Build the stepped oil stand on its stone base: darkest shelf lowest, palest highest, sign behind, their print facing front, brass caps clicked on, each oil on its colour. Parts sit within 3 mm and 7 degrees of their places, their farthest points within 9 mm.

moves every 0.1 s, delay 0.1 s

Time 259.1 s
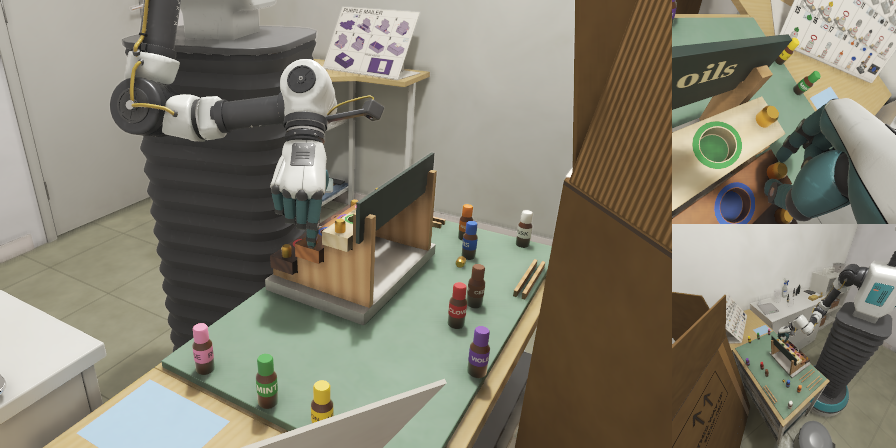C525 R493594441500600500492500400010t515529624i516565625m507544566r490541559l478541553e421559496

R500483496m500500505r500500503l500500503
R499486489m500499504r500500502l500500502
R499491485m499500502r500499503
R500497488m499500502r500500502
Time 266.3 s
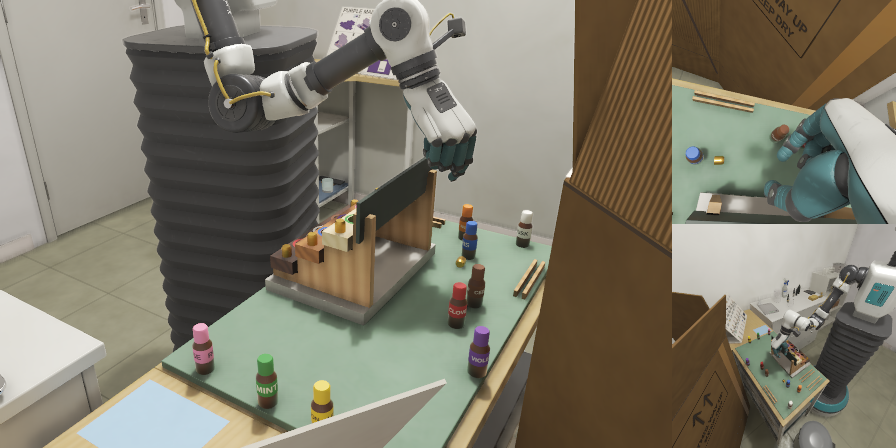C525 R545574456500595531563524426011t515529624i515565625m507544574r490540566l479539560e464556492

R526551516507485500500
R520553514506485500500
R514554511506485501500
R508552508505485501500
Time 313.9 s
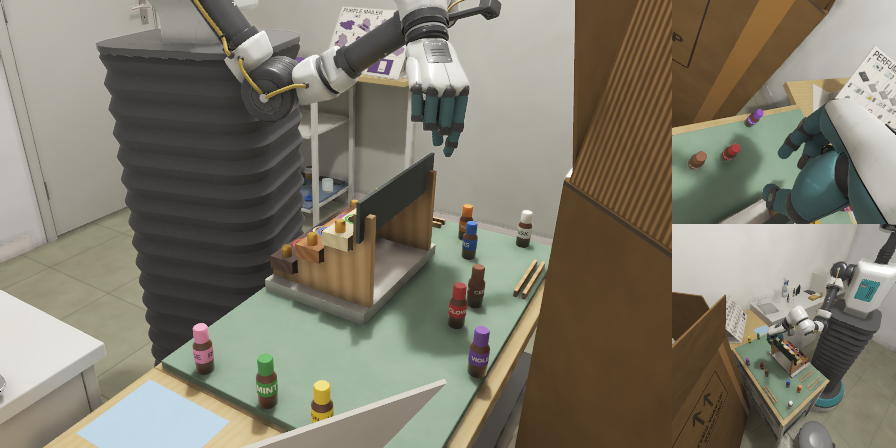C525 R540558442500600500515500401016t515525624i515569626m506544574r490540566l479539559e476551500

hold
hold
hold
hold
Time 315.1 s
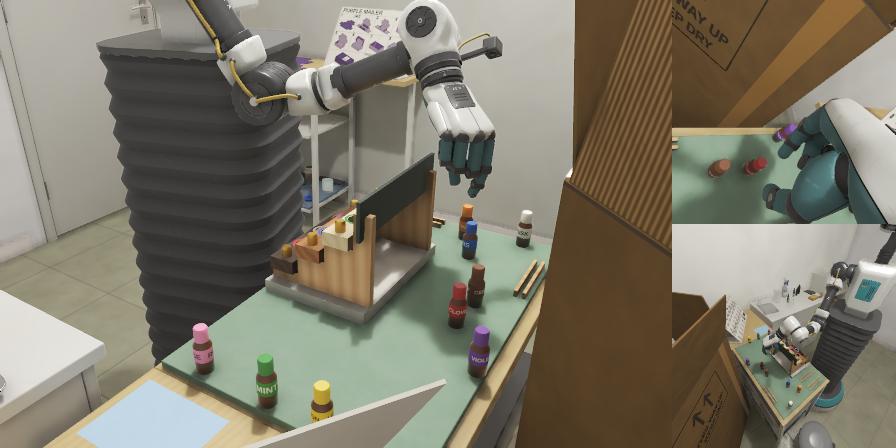C525 R548574438499600500540501408016t515525624i515569626m506544574r490540566l479539559e473553495

R513531497499479499500
R511530498499479500500
R509529498500479500500
R506528499500480499500
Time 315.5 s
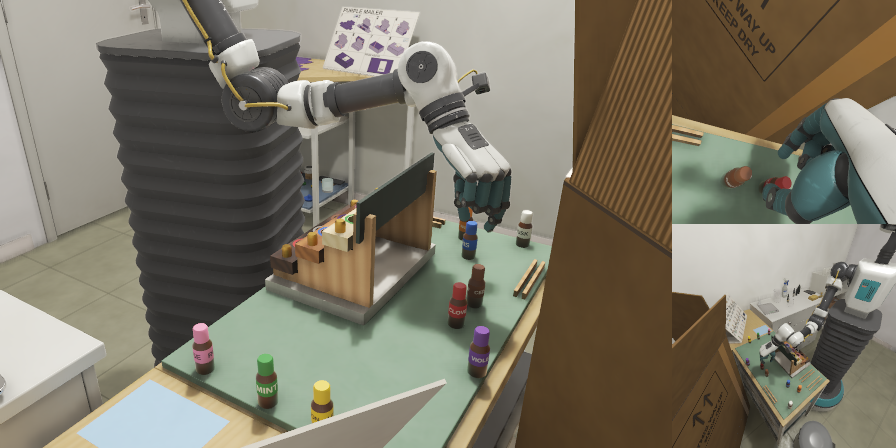C525 R553587436499600500564500423016t515525624i515569626m506544574r490540566l479539559e469554492

R504526499500481499500
R502523500500484499500
R501517500500489499500
R500509501500494500500
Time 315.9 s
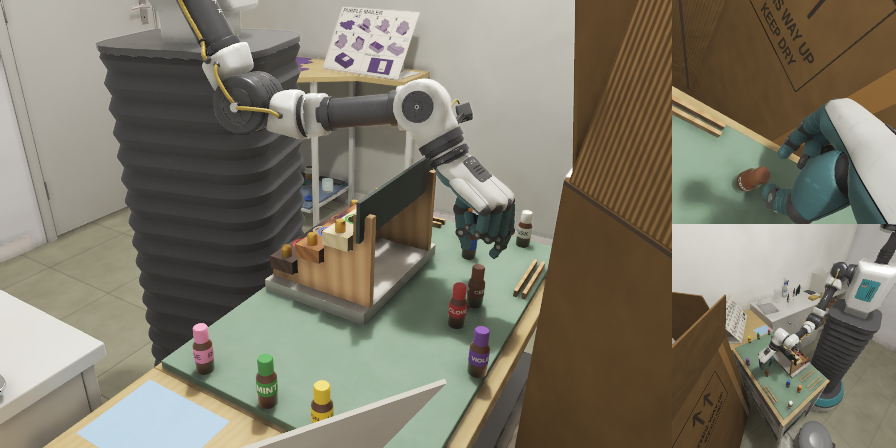C525 R555597435500600500580500440016t515525624i515569626m506544574r490540566l479539559e466555488

R500502502
hold
hold
R500505501500500499500
R501512501
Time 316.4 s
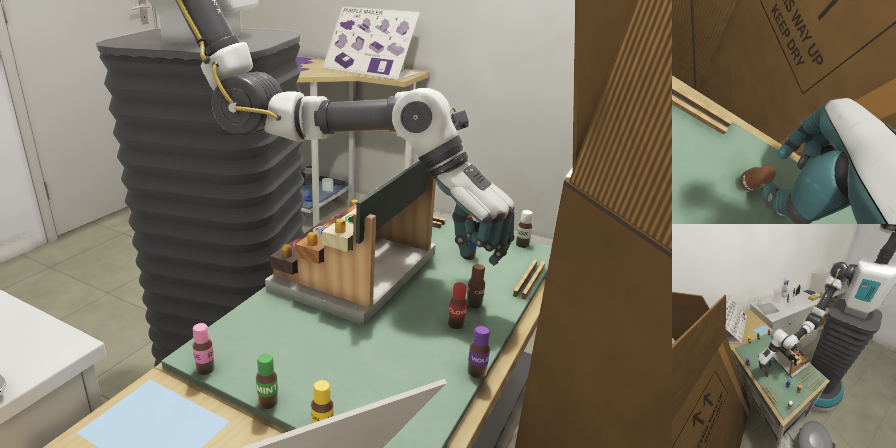C525 R555599435500600500582500443016t515525624i515569626m506544574r490540566l479539559e466555488

R500516501
R500513501t500505500i500494500
R500510501
R500506501i500494500
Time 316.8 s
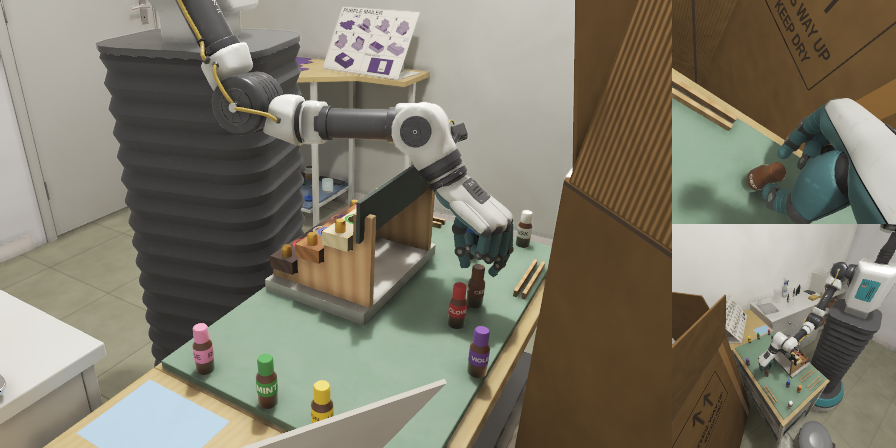C525 R556604435500600500582500443016t515525624i515569626m506544574r490540566l479539559e466555488

Rt500504500i500494500
Rt500504500i501494500
Ri501494500
Rt501503499i501496498
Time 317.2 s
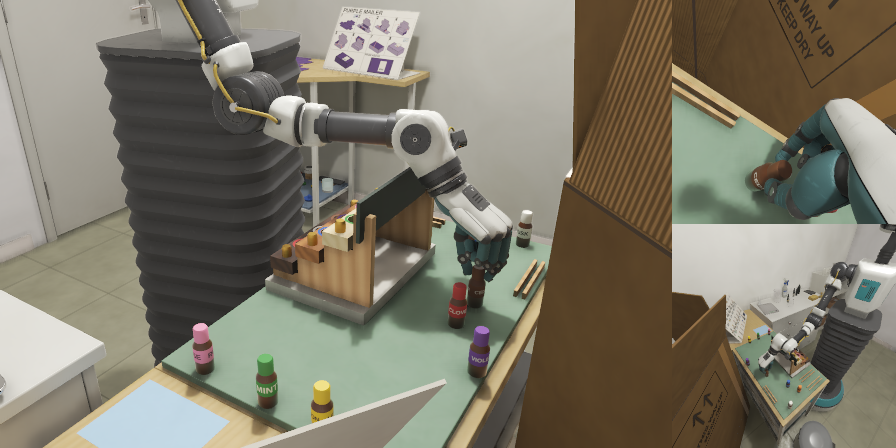C525 R556607435500600500582500443007t515530625i515561626m506544574r490540566l479539559e466555488

Rt501508498i501492497m500500497r500501498l500500498
Rt501512496i501489495r500500497
Rl501500497
R499492501500498500500t501513496i502489496m501500497r500500497
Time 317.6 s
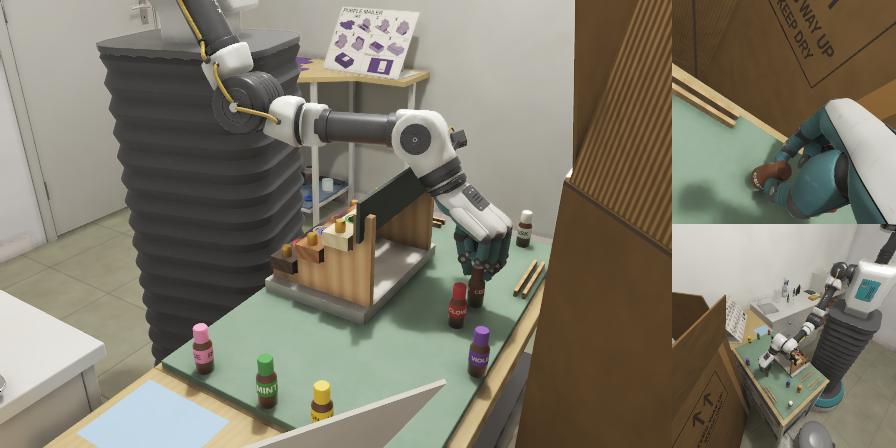C525 R556607435500600500582500443006t515531624i516560625m506544572r490540564l479539558e466555488

R499480501500496500500t501512497i502489497r500500497l501501498
R498464502500491500500m500500497l501500498
R496452504499486500500m500500497r500500497l500500498
R494443507499481500500
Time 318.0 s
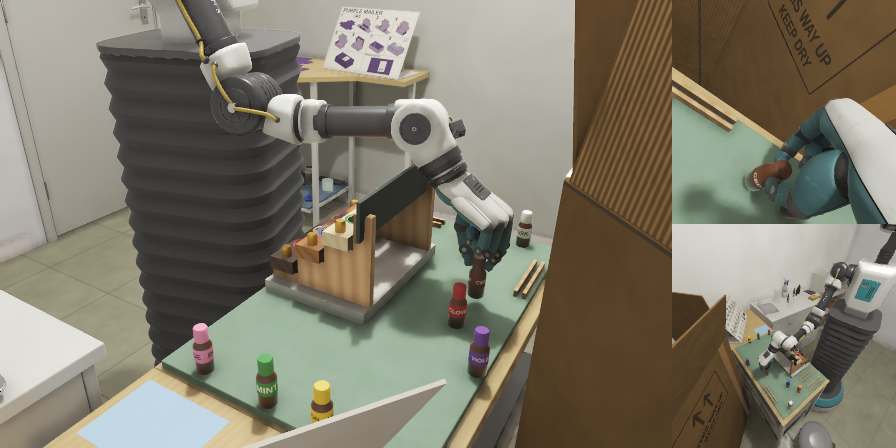C525 R556601436500600500585500448006t515531624i516560626m507544569r490540561l479540555e465555487

R491441510500479500500m500500497r500501497l500500498
R487441514500478500500
R483443518501478500500m500500497r500501498l500501498
R480447522501478500500
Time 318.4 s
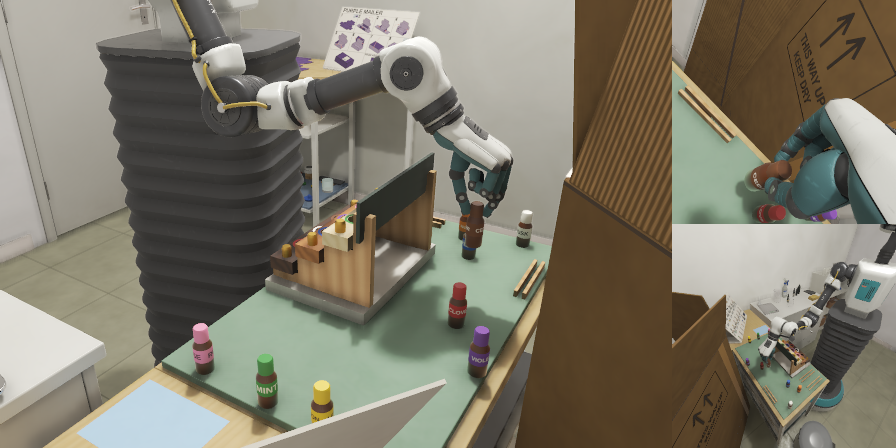C525 R553579439501600499596499472006t515531624i516560626m506544566r490541558l479540553e462554481

R476452525500478501500m500500497r499501498
R473459529500478501500
R470466532501478501500m500501499l500501499
R467475535501478501500r500502499
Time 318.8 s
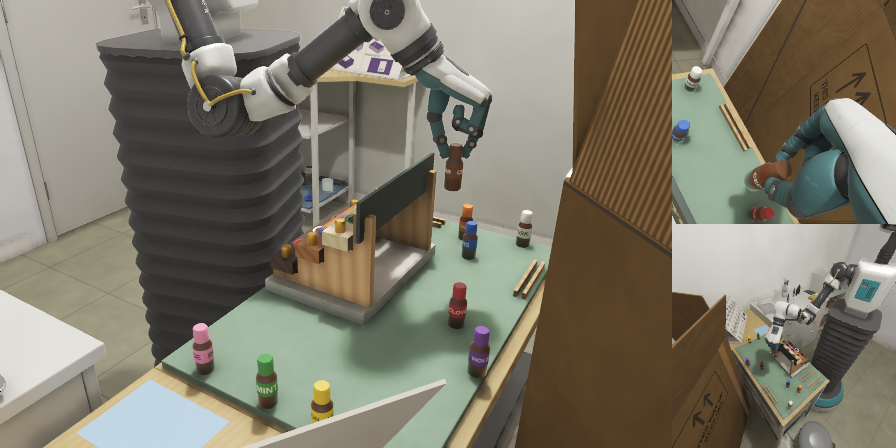C525 R544561448501600499600499501006t515531624i516560626m507544563r490541557l478541552e458553475

R464483536501479500500
R461493539501479500500
R459503540501479501500
R458515540501479501500
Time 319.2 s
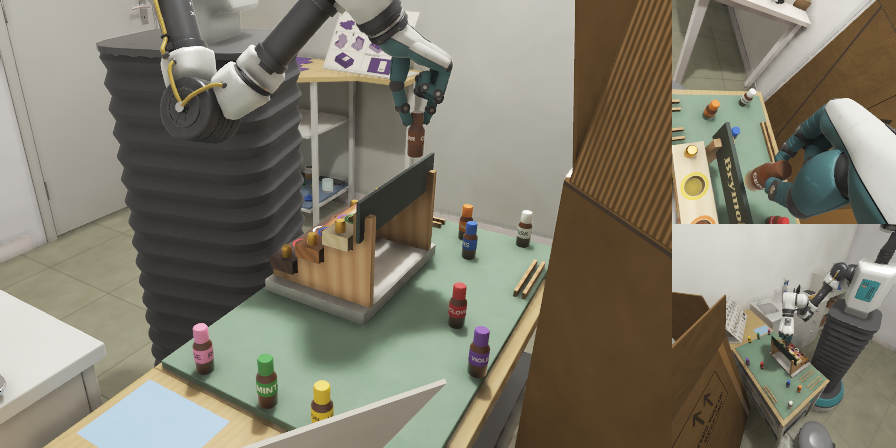C525 R531554461501600499596499529006t515531624i516560626m507545563r490543556l478541551e448554470

R459525538501480501500
R461534534501483501500
R465541529501485500500
R470547523500488500500
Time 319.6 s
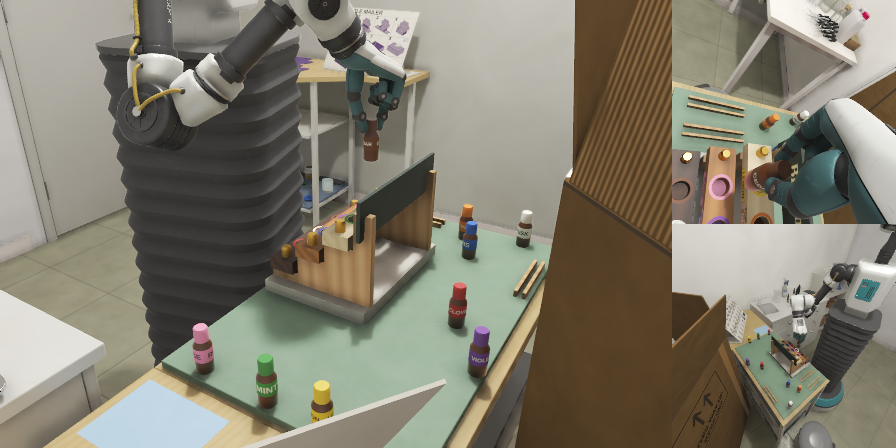C525 R515562475501600499584500554006t515531624i516560626m507545563r490543556l478541551e430557472

R477551518500491500500
R485548512500495501500
R492539507500497501500
R497526503
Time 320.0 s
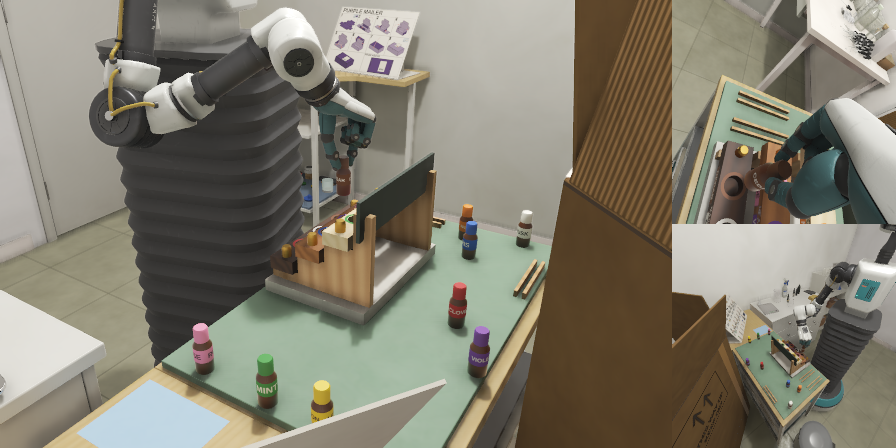C525 R505581483501600500577500564006t515531624i516560626m507545563r490543556l478541551e416560483

hold
R501502500500500500500t502512496
hold
hold
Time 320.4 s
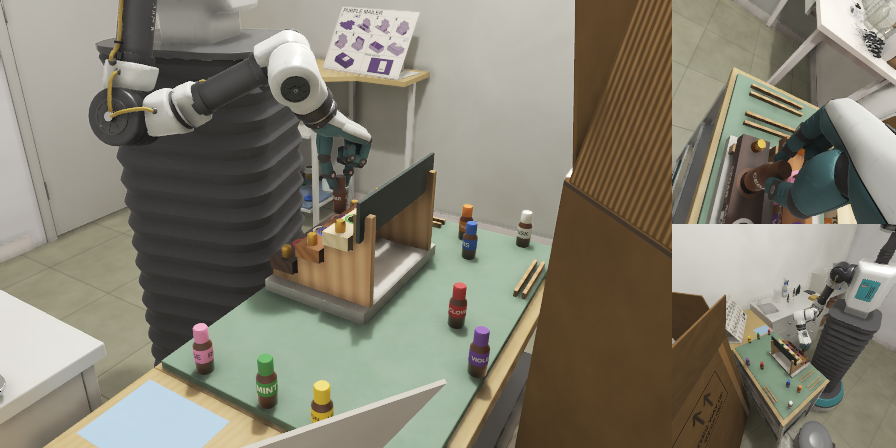C525 R504588483500600500576500565006t515531624i516560626m507545563r490543556l478541551e415561487

hold
hold
hold
R502499501
hold
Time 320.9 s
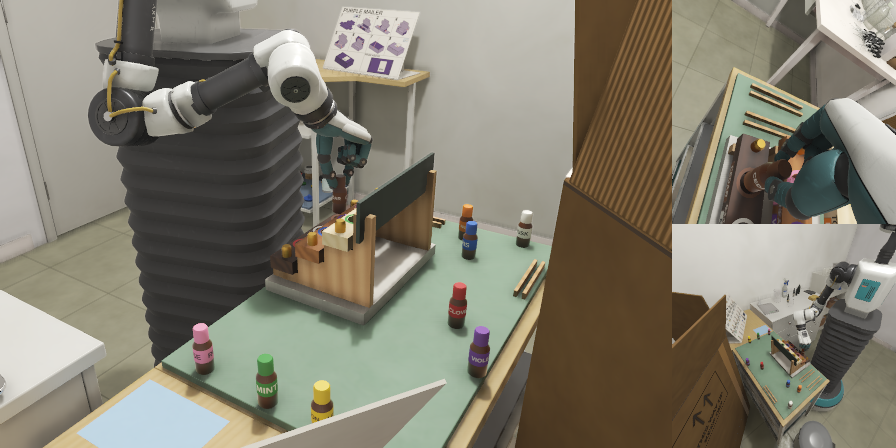C525 R504588483500600500576500565006t516532624i516560626m507545563r490543556l478541551e415561487

hold
hold
R502503501
R502507501
R502509501
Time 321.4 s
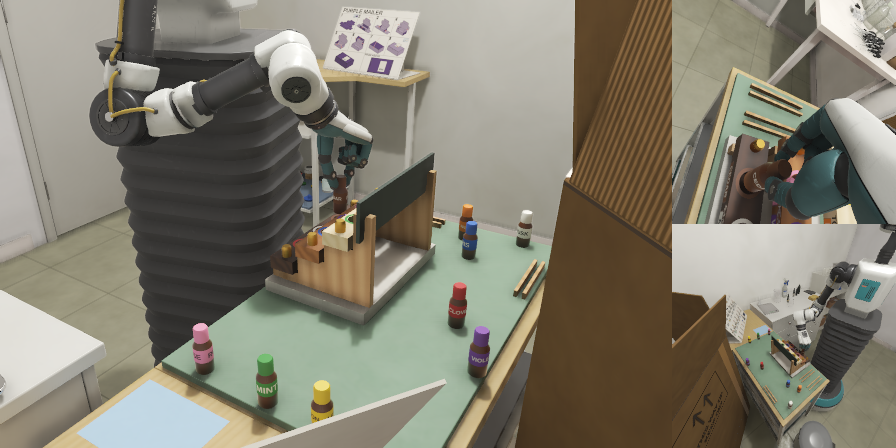C525 R504589483500600500576500565006t516532624i516560626m507545563r490543556l478541551e415561487

R501508501
R501508501
R501508501
R501508501
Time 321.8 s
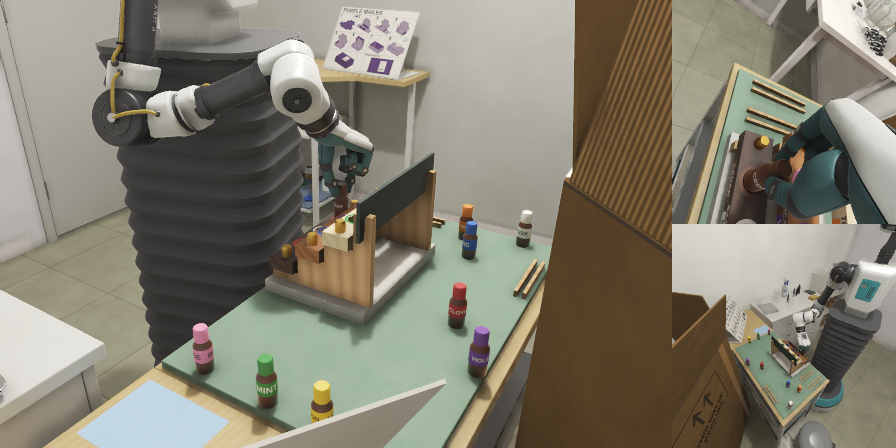C525 R505592483500600500576500565006t516532624i516560626m507545563r490543556l478541551e415561489

R500507501
R500504501
hold
hold
